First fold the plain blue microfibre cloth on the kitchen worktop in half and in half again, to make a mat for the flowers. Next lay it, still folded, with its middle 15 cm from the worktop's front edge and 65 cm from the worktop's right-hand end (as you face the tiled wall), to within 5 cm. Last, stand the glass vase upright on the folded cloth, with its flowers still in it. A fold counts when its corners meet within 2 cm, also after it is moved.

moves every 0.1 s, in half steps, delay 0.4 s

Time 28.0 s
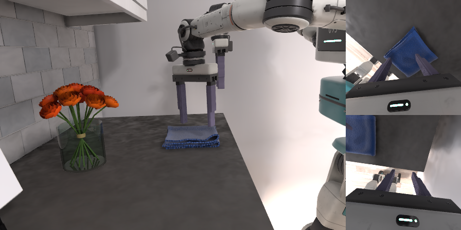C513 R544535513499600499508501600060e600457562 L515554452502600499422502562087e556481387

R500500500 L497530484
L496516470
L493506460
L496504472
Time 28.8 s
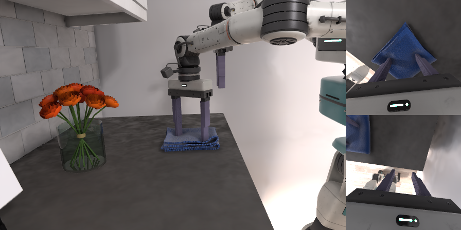C513 R545535513500600500508500600060e601457562 L511564450500600501423499564087e555487390

L496504474
L492504449
L488504427e502492448
L487504417
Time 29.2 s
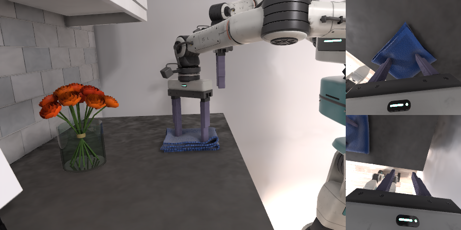C513 R545535513500600500508500600060e601457562 L511564450500600501423499564086e555487389

L487504413
L487504411
L486504409
L487504411e516496445
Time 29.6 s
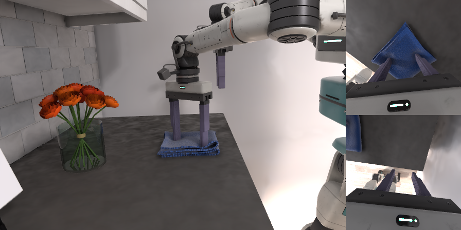C513 R545535513500600500508500600060e601457562 L509564438499600501423499564086e556486381

L487504411e516498449
L487504411e518498450
L487506411
L487504411
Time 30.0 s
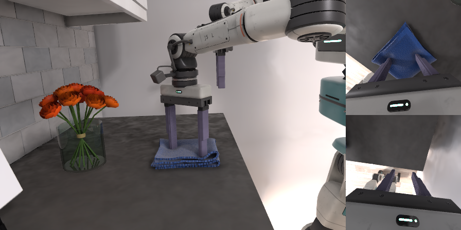C513 R545535513500600500508500600060e601457562 L507564420499600501423499564086e558486367

L486504409
L487502411
L488494425
L491480445
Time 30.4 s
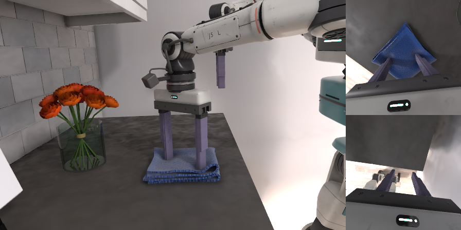C513 R545535513500600500508500600060e601457562 L504564401499600501423499564086e562485356

L494460472e504480496
L494446497498502502500e502468504
L491452509495514514500
L485470511494528529500
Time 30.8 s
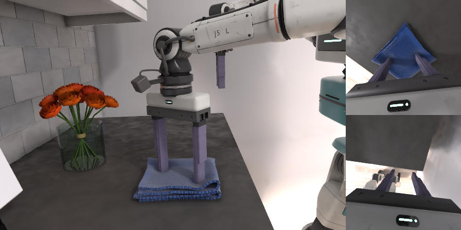C513 R545535513500600500508500600060e601457562 L501563385500600501423499564087e566487348

L479482512493536541500
L473484518492540545500
L472484522492542547500
L470486525492544547500
